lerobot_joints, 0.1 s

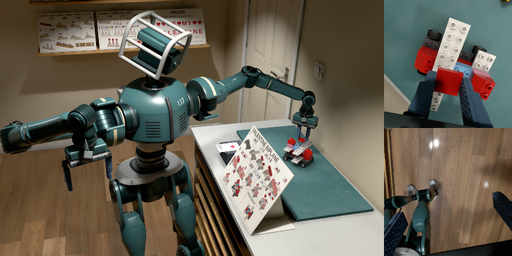R joints 135 80 -104 114 -69 114 -141, 330 -380 417, 0 0 -100, -2 -100 0, 110. L joints 82 111 -104 66 102 -72 -114, 141 745 153, 1 -1 -100, -92 -40 0, 31. Torso joints 470. Base. Camera 1366 -686 1136, -75 48 -46, 53 85 1
{"right_j1.pos": 135.0, "right_j2.pos": 79.9, "right_j3.pos": -103.5, "right_j4.pos": 114.0, "right_j5.pos": -69.3, "right_j6.pos": 114.5, "right_j7.pos": -141.3, "right_grip.pos": 100, "left_j1.pos": 82.4, "left_j2.pos": 110.9, "left_j3.pos": -104.3, "left_j4.pos": 66.5, "left_j5.pos": 102.1, "left_j6.pos": -71.6, "left_j7.pos": -113.5, "left_grip.pos": 28, "t1.pos": 469.7, "forward.pos": 0.0, "left.pos": 0.0, "turn_left.pos": 0.0}

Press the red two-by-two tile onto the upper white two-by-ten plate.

{"right_j1.pos": 135.0, "right_j2.pos": 79.9, "right_j3.pos": -103.5, "right_j4.pos": 114.0, "right_j5.pos": -69.3, "right_j6.pos": 114.5, "right_j7.pos": -141.3, "right_grip.pos": 100, "left_j1.pos": 83.8, "left_j2.pos": 107.8, "left_j3.pos": -108.9, "left_j4.pos": 61.6, "left_j5.pos": 104.7, "left_j6.pos": -69.4, "left_j7.pos": -121.8, "left_grip.pos": 19, "t1.pos": 469.7, "forward.pos": 0.0, "left.pos": -0.1, "turn_left.pos": 0.0}
